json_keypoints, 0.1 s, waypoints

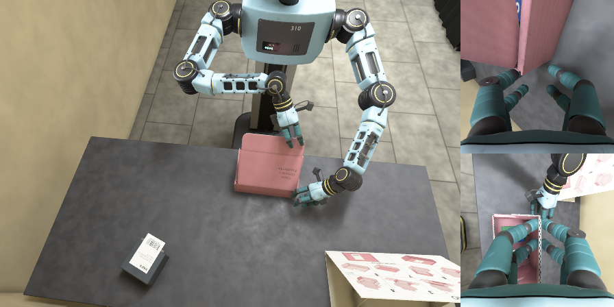R 480 78 1010, 48 43 -76, 85 0 53, 0, tips 18 -3 130, 19 10 131, -19 10 129, -19 -4 129. L 618 134 801, 15 -57 -81, -20 78 -59, 30, tips 19 23 131, 19 -23 131, -19 -23 131, -19 23 131. Base. Camera 972 -67 1807, -46 -9 -88, -13 99 -3
{"right": {"points": [422.5, 26.5, 1101.8, 471.7, 78.1, 1004.8, 488.6, 78.2, 1015.5], "thumb": [18.3, -3.0, 129.8], "index": [18.6, 10.2, 130.8], "middle": [-18.6, 10.0, 128.6], "ring": [-18.6, -3.9, 129.4]}, "left": {"points": [600.1, 202.7, 898.4, 612.8, 154.0, 786.6, 622.8, 114.9, 815.9], "thumb": [18.9, 23.5, 131.0], "index": [18.6, -22.6, 131.0], "middle": [-18.6, -22.7, 130.9], "ring": [-18.6, 23.3, 130.9]}, "base": [0.0, 0.0, 0.000]}

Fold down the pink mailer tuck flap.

{"right": {"points": [397.7, 26.5, 1081.7, 469.4, 78.2, 999.9, 483.5, 77.0, 1014.0], "thumb": [18.3, 9.5, 122.9], "index": [18.6, -13.1, 118.3], "middle": [-18.6, -4.8, 121.6], "ring": [-18.6, 13.8, 118.6]}, "left": {"points": [601.1, 203.3, 898.4, 613.9, 154.6, 786.7, 623.8, 115.5, 816.0], "thumb": [18.9, 24.1, 131.0], "index": [18.6, -22.1, 130.7], "middle": [-18.6, -22.2, 130.7], "ring": [-18.6, 23.2, 131.0]}, "base": [-0.1, 0.0, 0.000]}
